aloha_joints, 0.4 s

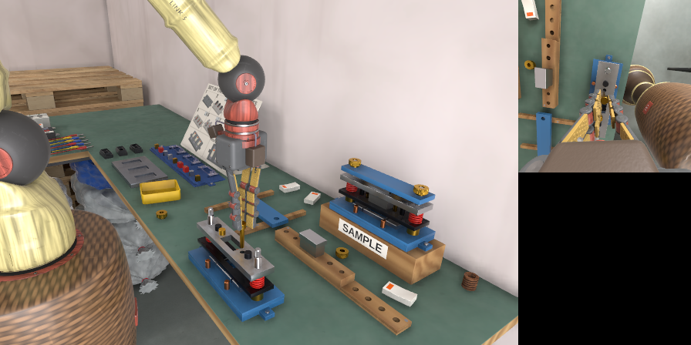R joints 3 -13 41 112 0 39 58, 426 -21 179, 1 0 -100, -88 -48 -1, 14. Torso joints 301. Base. Camera 248 -696 570, 28 88 -38, 96 -29 2
[0.058, -0.221, 0.711, 1.953, 0.006, 0.689, 1.011, 0.10, 0.301, 0.000, 0.000, 0.000]

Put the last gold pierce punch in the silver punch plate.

[0.030, -0.213, 0.709, 1.947, -0.054, 0.699, 1.084, 0.00, 0.301, 0.000, 0.000, 0.000]
